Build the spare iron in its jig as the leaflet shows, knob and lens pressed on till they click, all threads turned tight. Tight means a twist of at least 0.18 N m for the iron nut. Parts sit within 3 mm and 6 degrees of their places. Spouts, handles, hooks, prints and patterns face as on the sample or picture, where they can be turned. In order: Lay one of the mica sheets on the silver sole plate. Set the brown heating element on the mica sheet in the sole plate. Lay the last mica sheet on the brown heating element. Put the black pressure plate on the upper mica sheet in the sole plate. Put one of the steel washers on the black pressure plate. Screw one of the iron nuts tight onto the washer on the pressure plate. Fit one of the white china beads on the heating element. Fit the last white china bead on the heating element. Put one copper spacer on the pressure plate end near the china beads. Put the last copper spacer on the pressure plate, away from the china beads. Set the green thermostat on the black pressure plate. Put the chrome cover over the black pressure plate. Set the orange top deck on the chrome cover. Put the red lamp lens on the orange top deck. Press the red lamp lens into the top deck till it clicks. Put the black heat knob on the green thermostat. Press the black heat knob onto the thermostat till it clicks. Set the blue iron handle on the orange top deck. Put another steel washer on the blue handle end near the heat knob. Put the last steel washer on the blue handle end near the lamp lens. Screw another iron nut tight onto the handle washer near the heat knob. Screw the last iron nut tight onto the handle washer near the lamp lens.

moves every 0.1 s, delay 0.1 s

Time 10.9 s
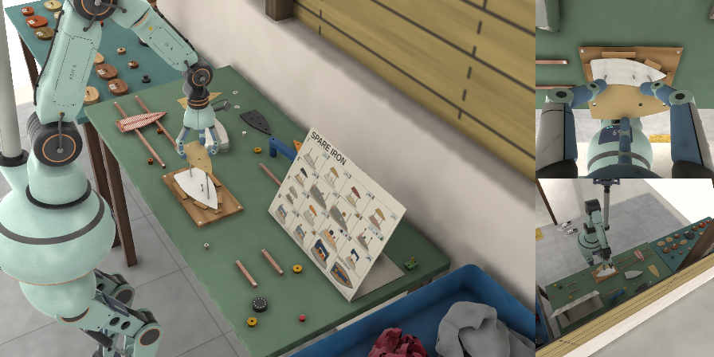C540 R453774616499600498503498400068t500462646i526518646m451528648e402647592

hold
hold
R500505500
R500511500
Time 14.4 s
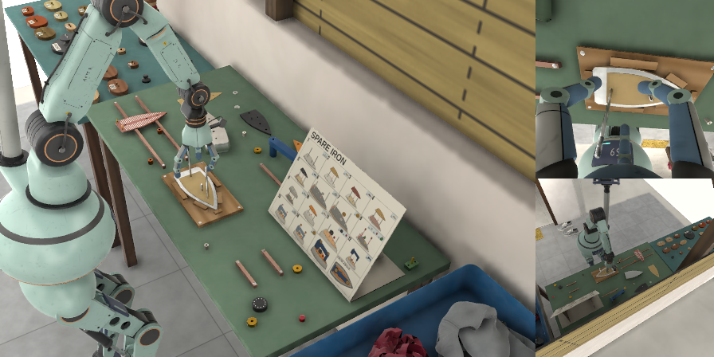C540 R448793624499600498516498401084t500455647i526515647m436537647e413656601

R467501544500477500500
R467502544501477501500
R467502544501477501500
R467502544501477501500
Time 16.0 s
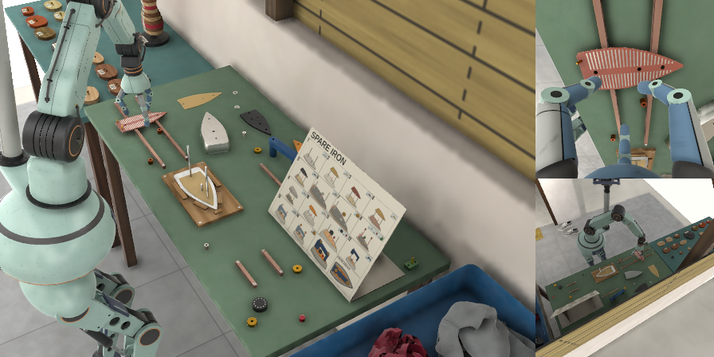C540 R392796700501600498600499498084t500455647i526515647m436537647e387670640

R486501518501490501500
R494500509
R498500503500499500500
hold
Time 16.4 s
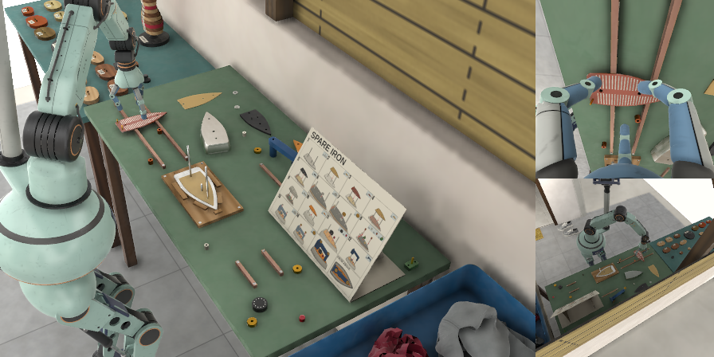C540 R387796707501600499599500511084t500455647i526515647m436537647e384674644

hold
R500504500
R499509501
R498514502
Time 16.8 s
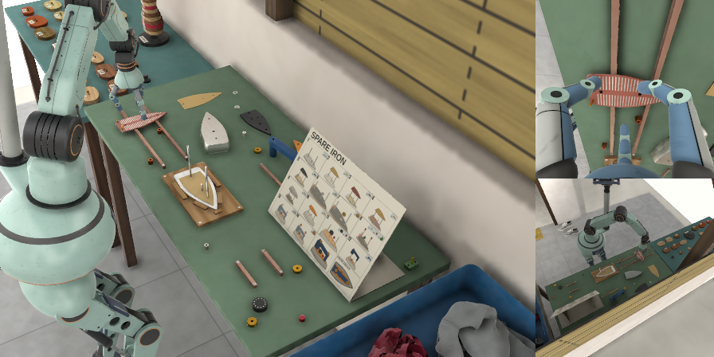C540 R386797707501600499599500511084t500455647i526515647m436537647e383675645

R498517503
R499517502
R499514501501501500500
R500511500
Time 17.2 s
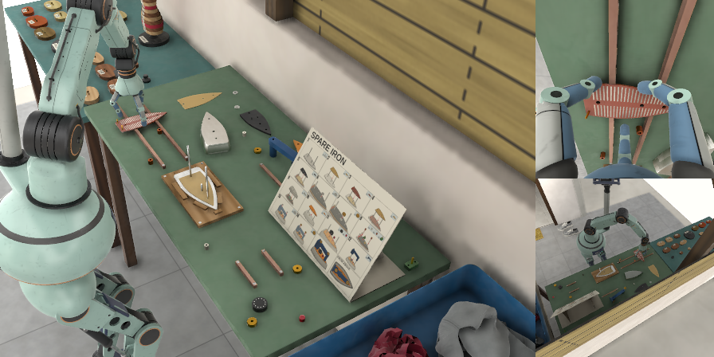C540 R386804708501600498599500510084t500455647i526515647m436537647e383679648

R500509500
R500505500
hold
hold
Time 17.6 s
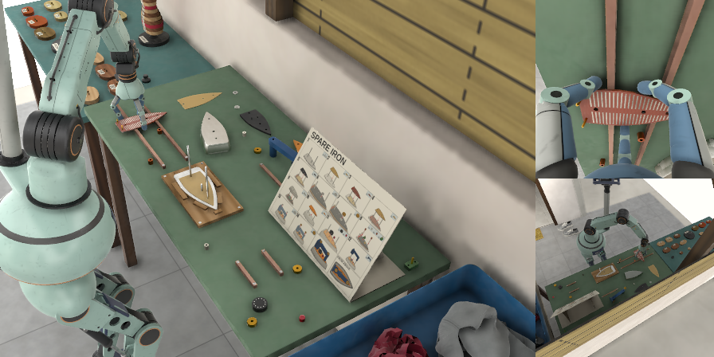C540 R385807708501600499600500510084t500455647i526515647m436537647e384681649

Rm507496500
Rm515492502
Rm515492502
Rm518489501
Rt500501500i499502500m521487501
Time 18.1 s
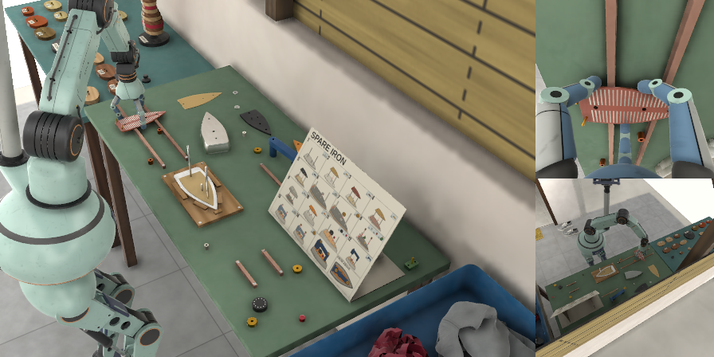C540 R385807708501600499600500510079t500454647i527514647m443534648e384681649

Rt500503500i497504500m520486501
Rt500505499i494506499m520485500
Rt500508499i491508499m519485500
Rt500510498i488510498
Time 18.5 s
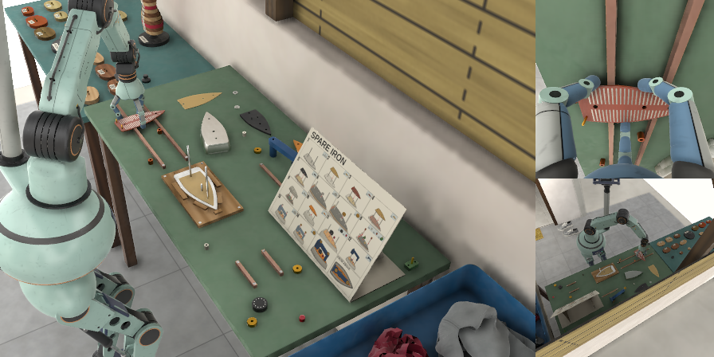C540 R385807708501600499600500510079t500453647i529513647m446532648e384681649

hold
hold
R500496500
R500491500
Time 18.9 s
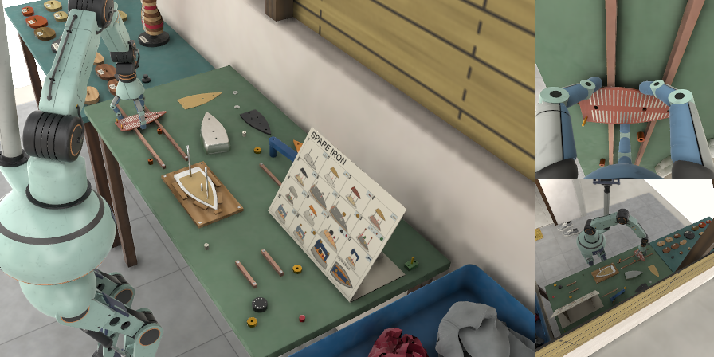C540 R385807708501600499600499510078t500456646i526517647m443533648e383681649

R500485500
R500482500
R500484500
R500488500
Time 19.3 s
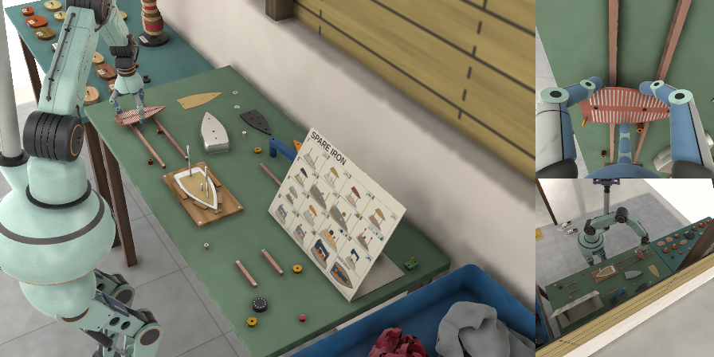C540 R386801708501600499600499510078t500456646i526518647m443533648e383678647

hold
R500498500
hold
hold
R502493497500501500500
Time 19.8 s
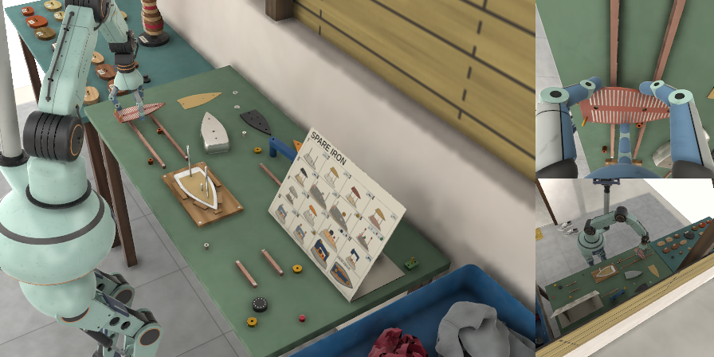C540 R386798708501600499600500510078t500456646i526518647m443533648e383676646

R506486492500504500500
R515481480500510500500
R523479469499515500500
R528479463499519500500
